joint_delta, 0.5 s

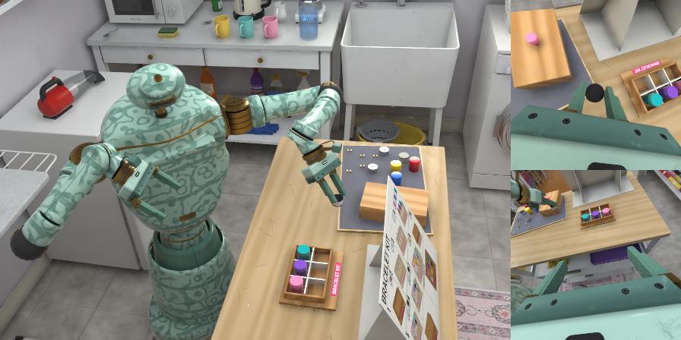R joints 91 46 -38 143 -125 101 11, 398 -98 1101, 46 64 -62, 80 -60 -3, 110. L joints 108 82 -84 134 -150 102 40, 488 373 983, 58 22 -79, 34 -94 -1, 33. Torso joints 215. Base. Camera 1510 -268 2013, -74 28 -61, 42 91 -8

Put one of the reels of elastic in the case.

R501499501500501501500500 L502281474365478487527468 B500500500
